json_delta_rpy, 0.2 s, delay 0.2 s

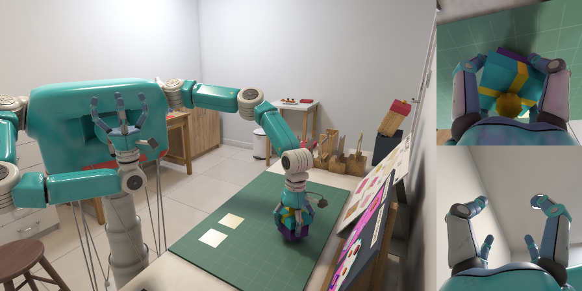R 362 0 482, 0 0 100, -99 15 0, 92, tips 0 -53 123, 52 0 123, 0 52 123, -53 0 123. L 557 427 64, 1 1 -100, 85 -53 0, 82, tips 0 47 123, 42 0 123, 0 -48 123, -44 0 124. Camera 1042 -125 579, -81 48 -33, 52 85 -4

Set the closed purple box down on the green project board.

{"left": {"position": {"x": 0.0, "y": -0.3, "z": -0.8}}}
